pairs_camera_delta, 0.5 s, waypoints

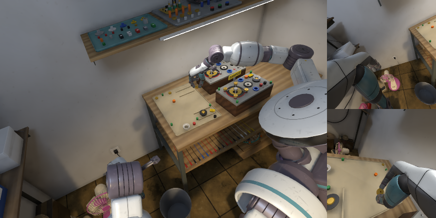R 225 -160 1259, 15 71 69, -95 -9 29, 7, tips 22 38 153, 24 77 155, 9 55 79. L -128 271 695, 16 71 69, 69 43 -59, 119, tips 21 14 152, 30 -130 154, 6 -130 154. Base. Camera 944, -16 -71 -69

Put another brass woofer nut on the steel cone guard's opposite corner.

R: position x=+98 y=-154 z=+74 rotation rx=+0.7 ry=+2.1 rz=+1.6 grip=-7 thumb thumb_x=+0 thumb_y=+6 thumb_z=-1 index index_x=+1 index_y=-6 index_z=-2 middle middle_x=+0 middle_y=+0 middle_z=+0 | L: position x=+0 y=+0 z=+0 rotation rx=-0.1 ry=+0.0 rz=+0.0 | base forward=+0 left=+0 turn_left=+0.0
